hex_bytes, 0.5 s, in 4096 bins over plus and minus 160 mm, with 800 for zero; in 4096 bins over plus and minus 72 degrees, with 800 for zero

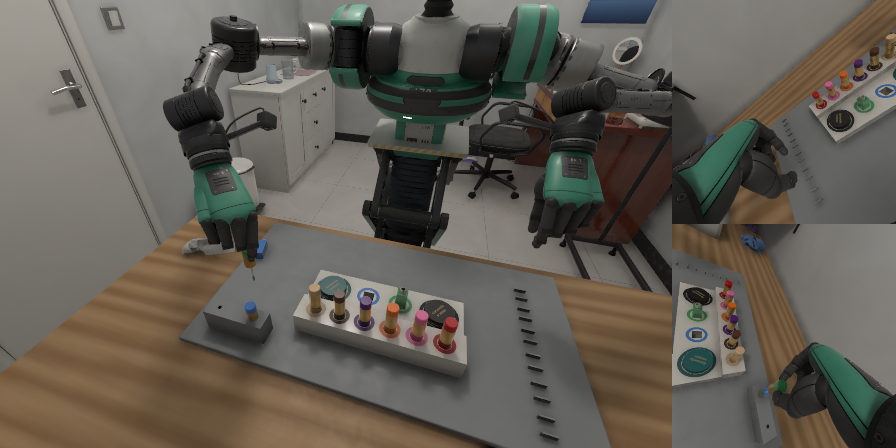R -144 319 374, -1 100 0, 49 0 -87, 6, tips 15 33 124, 15 63 125, 7 45 62, -10 43 56, -22 42 51. L 342 321 415, 0 100 1, 31 -1 95, 15, tips 15 -26 125, 16 -68 126, 6 -43 74, -10 -40 66, -21 -39 60. Base. Camera 1292, 0 59 81, 100 0 0

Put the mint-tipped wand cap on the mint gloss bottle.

D16AB37AA8047FF630FFF800800800800800800800800800800800800800800800800800800800800800D89800800800800800800800800800800800800800800800800800800
